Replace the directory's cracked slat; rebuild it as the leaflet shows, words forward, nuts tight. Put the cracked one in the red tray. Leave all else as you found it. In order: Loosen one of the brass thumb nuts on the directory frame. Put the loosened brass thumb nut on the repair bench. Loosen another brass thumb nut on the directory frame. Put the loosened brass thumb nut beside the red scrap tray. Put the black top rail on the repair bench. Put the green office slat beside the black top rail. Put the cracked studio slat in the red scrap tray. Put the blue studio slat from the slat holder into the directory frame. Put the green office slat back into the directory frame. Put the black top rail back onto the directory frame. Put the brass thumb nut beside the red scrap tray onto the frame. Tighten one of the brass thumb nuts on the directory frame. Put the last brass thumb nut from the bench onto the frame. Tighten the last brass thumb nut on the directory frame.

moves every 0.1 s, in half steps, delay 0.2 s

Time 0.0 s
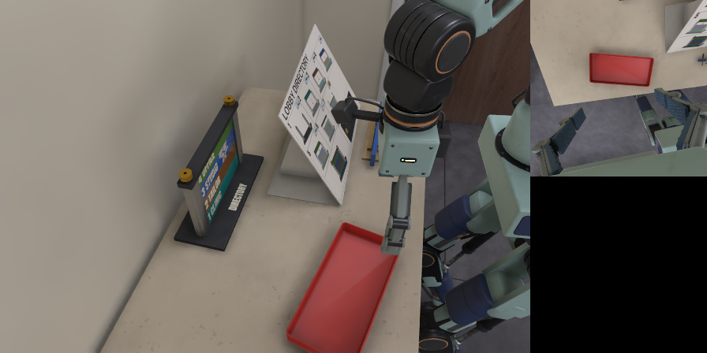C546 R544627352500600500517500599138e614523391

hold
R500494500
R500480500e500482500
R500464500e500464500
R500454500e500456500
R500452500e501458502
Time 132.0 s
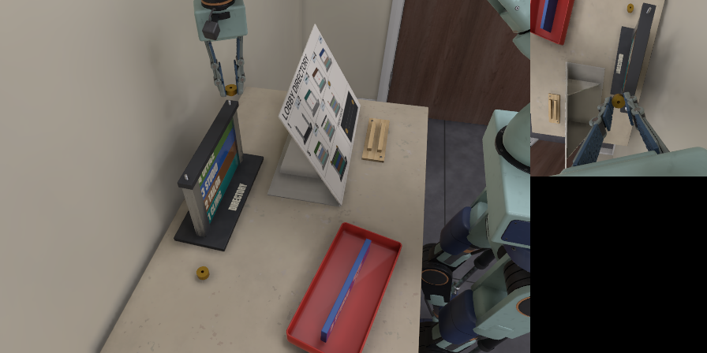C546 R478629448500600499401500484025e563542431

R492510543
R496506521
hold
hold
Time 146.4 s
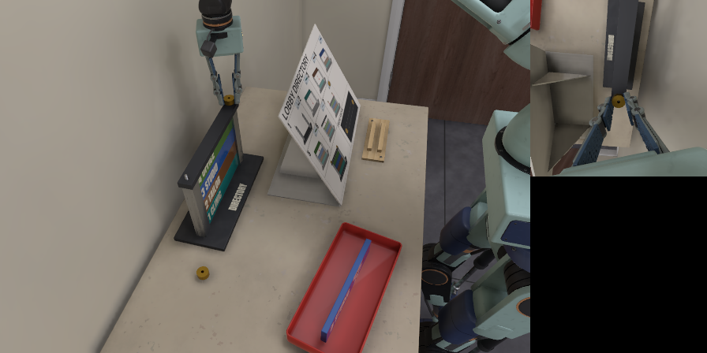C546 R474646461500600500400500501025e556556437

R503500501499614498500
R503500501499616498500e491494484
R503500501499616498500
R503500501499616498500
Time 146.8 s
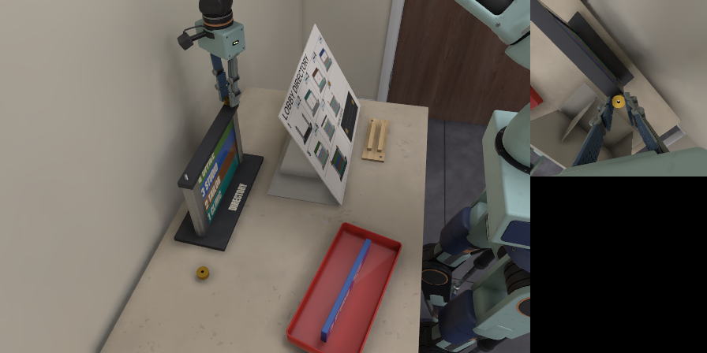C546 R474646461499600500436500577025e555554433

R501500502499614498500
R501500502499614498500
R501500502499614498500
R501500502499614498500
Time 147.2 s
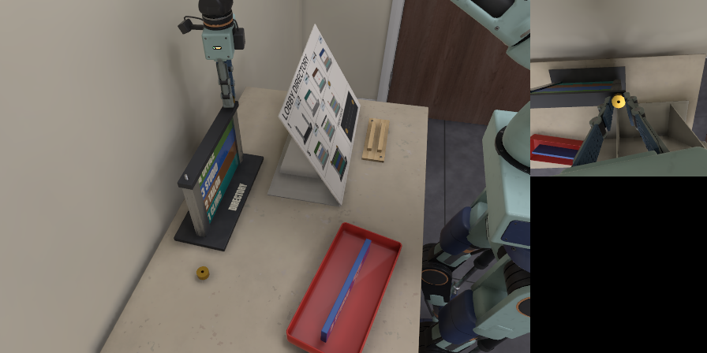C546 R474646461499600500518500598025e553552429

R503502501499616498500
R504502503500614500500e493498488
R504502503500614500500
R504502503500614500500
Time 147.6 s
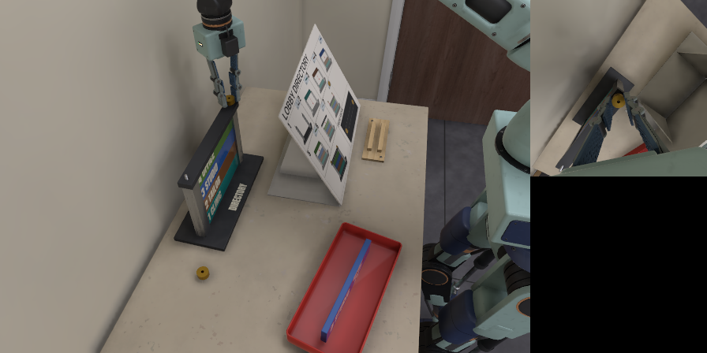C546 R474646461500600500587500549025e550552424

R504502503500596500500
R504502503500570500500
R504502503500542500500
hold
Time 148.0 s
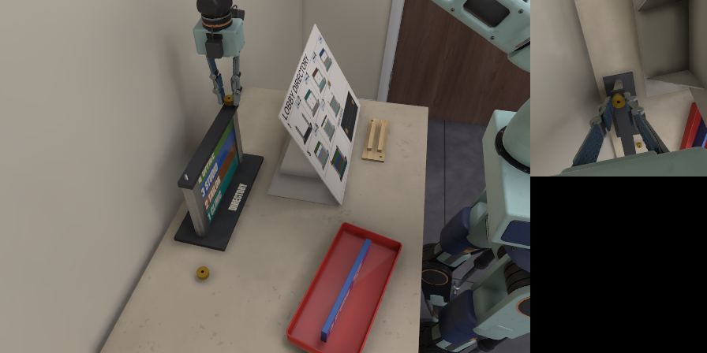C546 R474646461500600500596500471025e548552421

hold
R500500500500500500500
hold
hold
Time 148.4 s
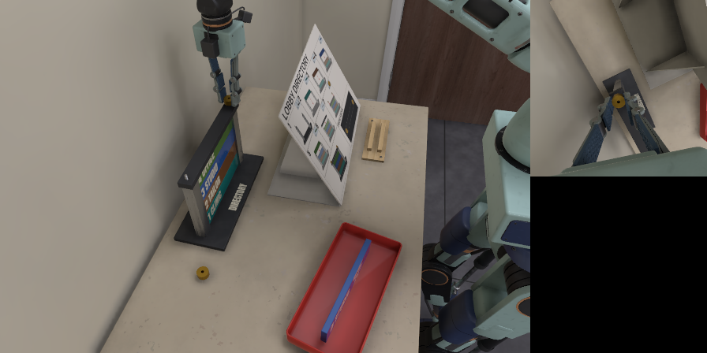C546 R474646461500600500589500454025e548552420

hold
R501500502500500500512
hold
R500500500
hold
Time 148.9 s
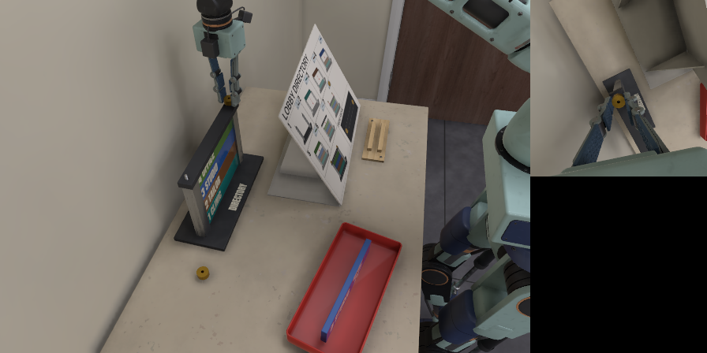C546 R474646461500600500589500454028e548552420

R499500498500498500500
R500500500500484500500
R503500501500460500500
R503500501500432500500
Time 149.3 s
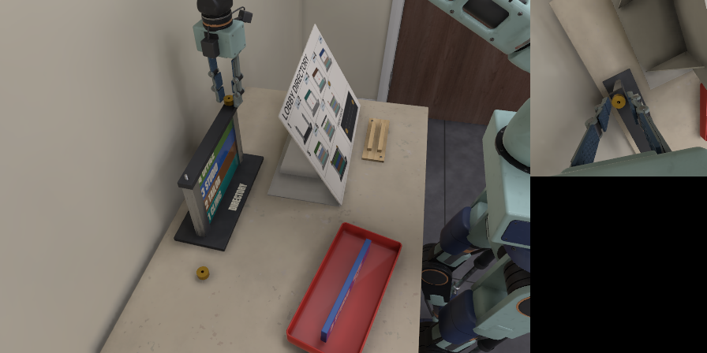C546 R474646461500600500589500454037e548552420

R501500502500406500500
R500502500500390500500
R500502500500386500500
R500500500500384500500
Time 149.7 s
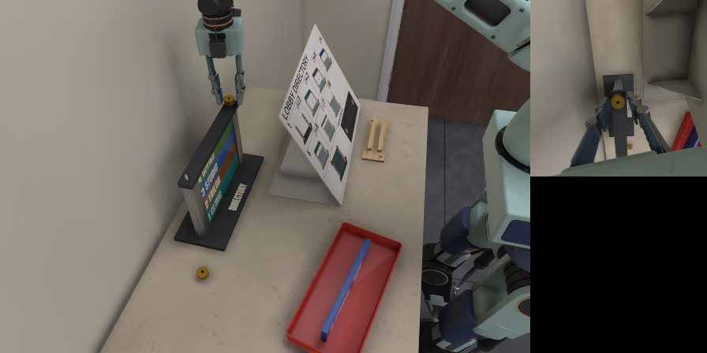C546 R474646461500600500600500502037e549552422

R500498500500386500500
R500498500500386500500
R500500500500384500500
R500500500500388500500
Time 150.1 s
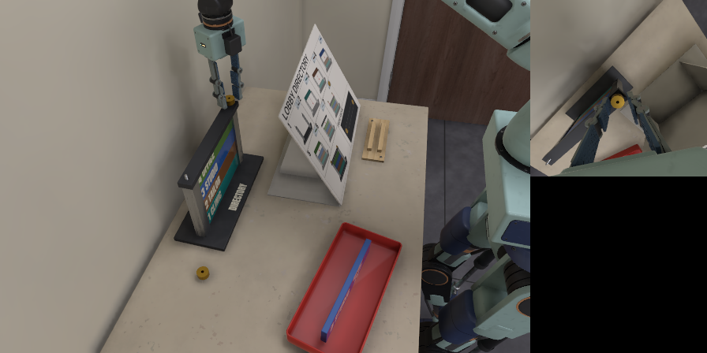C546 R475646461500600500563500577037e551553426

R500500500500386500500
R500500500501388502500
R500500500501386502500
R499498498500386500500
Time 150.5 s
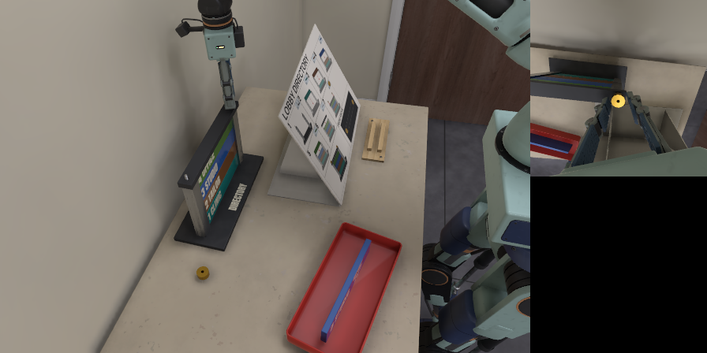C546 R475646461500600500481500598037e553554430

R500500500500386500500e509512525
R500500500500384500500
R501500502500386500500
R500500500500402500500
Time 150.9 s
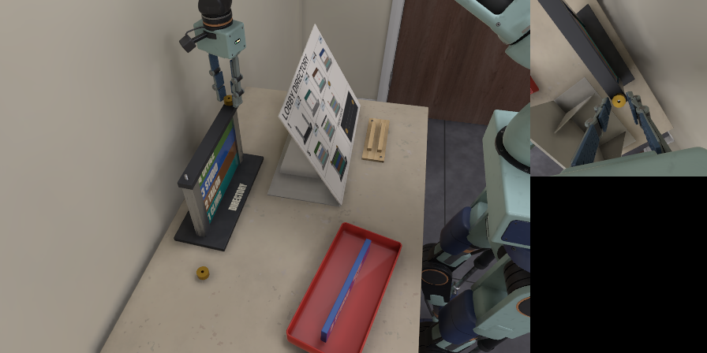C546 R474646461500600500413500548037e555555435

R499500498500426500479
R500500500500454500500
hold
R502500499500498500500
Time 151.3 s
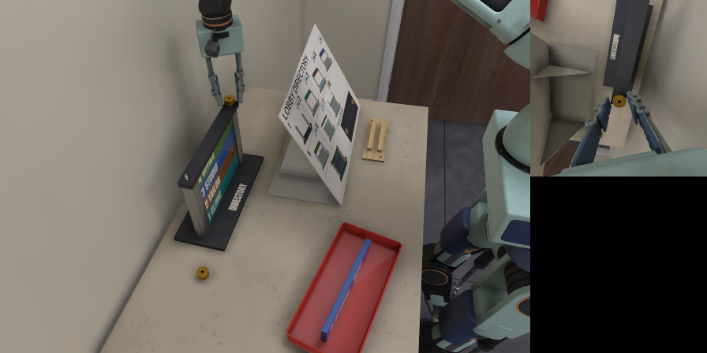C546 R475646461500600500403500477036e556557438

hold
hold
hold
R503500501500516500500
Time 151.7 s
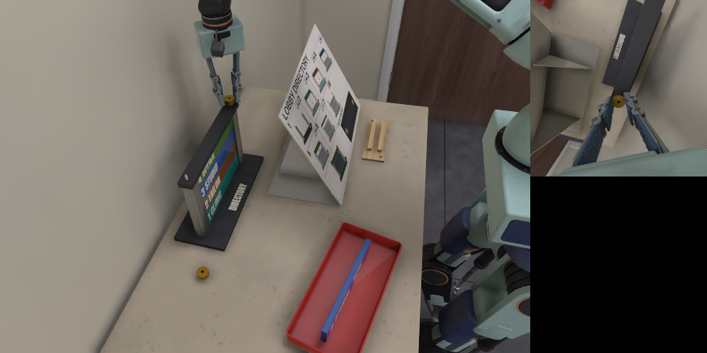C546 R474646461500600500405500469025e557557438

R503500501500540500500
R503500501500568500500
R503500501500596500500
R503500501499612498500
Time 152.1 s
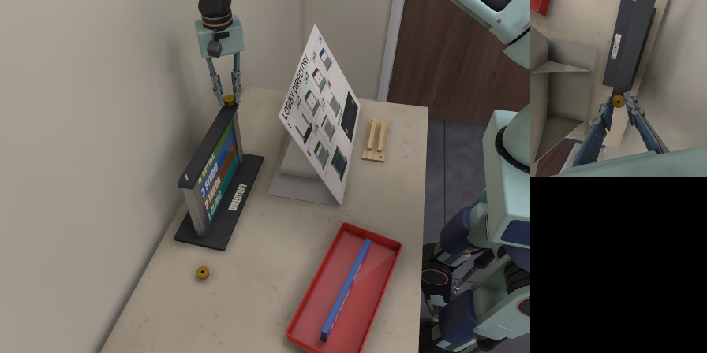C546 R474646461500600500402500482025e556557438

R503500501499618498500
R503500501499616498500e495494487
R503500501499616498500
R503500501499614498500
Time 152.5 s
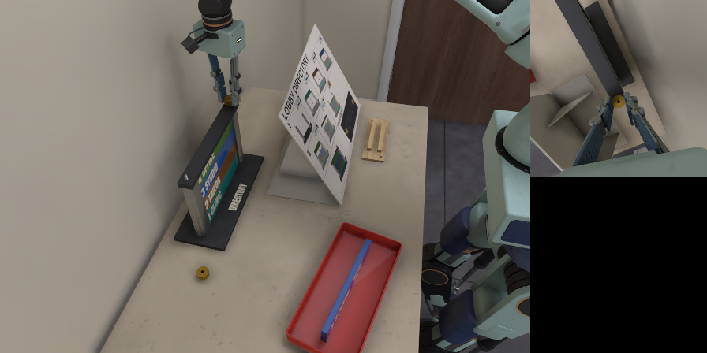C546 R474646461500600500418500557025e555555434

R503502501499616498500
R503502501499616498500
R503502501499614498500
R503502501499614498500
